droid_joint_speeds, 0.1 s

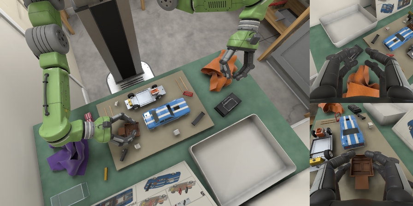R joints 13 -10 73 21 88 -103 29, 563 -96 46, 21 80 -57, 97 -26 0, 20, tips 18 -21 143, 18 16 142, -18 35 146, -18 -34 146. L joints 37 -19 75 56 82 -112 64, 555 331 150, 61 -43 -67, -57 -82 0, 16, tips 18 16 147, 18 -16 146, -18 -16 146, -18 16 146. Torso joints 738. Base. Camera 709 -37 643, -33 11 -94, 40 91 -3

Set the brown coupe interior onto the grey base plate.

[0.00, 0.00, 0.00, 0.00, 0.00, 0.00, 0.00, 0.58, 0.000, 0.000, 0.000, 0.000, 0.000, 0.000, 0.000, 0.000, 0.000, 0.000, 0.000, 0.000, 0.00, 0.00, 0.00, 0.00, 0.00, 0.00, 0.00, 0.88, 0.000, 0.000, 0.000, 0.000, 0.000, 0.000, 0.000, 0.000, 0.000, 0.000, 0.000, 0.000, 0.000, 0.000, 0.000, 0.00]
